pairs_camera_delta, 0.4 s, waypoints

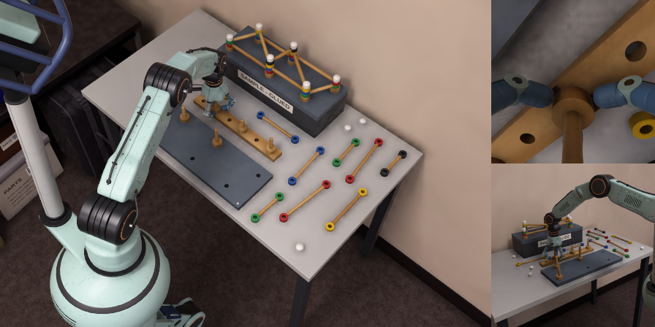R -106 -194 1992, 1 55 83, 46 -74 49, 37, tips 0 -27 133, 23 14 133, -23 13 133. Base. Camera 1576, -1 -55 -83

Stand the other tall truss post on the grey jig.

position x=+0 y=+1 z=+1 rotation rx=+0.3 ry=+0.2 rz=-0.1 grip=-24 thumb thumb_x=+0 thumb_y=+18 thumb_z=-10 index index_x=-21 index_y=-13 index_z=-15 middle middle_x=+22 middle_y=-12 middle_z=-16
